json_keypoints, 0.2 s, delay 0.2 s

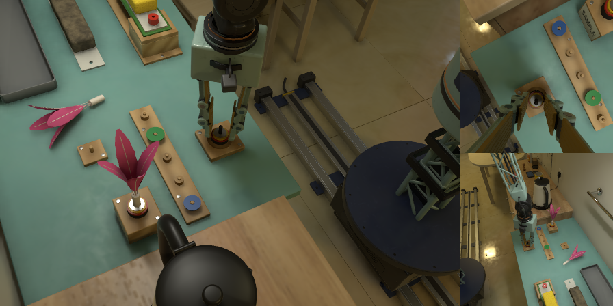R 689 -163 56, 0 0 -100, 82 -58 0, 36. Base. Camera 1017 366 829, -33 -48 -81, -88 46 8
{"arm": {"points": [688.8, -163.2, 176.0, 666.1, -146.9, 55.9, 712.0, -179.3, 56.0]}, "base": [0.0, 0.0, 0.000]}

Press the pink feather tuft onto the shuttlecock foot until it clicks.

{"arm": {"points": [718.8, -186.7, 210.0, 697.9, -173.1, 90.0, 737.1, -204.4, 90.1]}, "base": [0.1, 0.2, 0.000]}
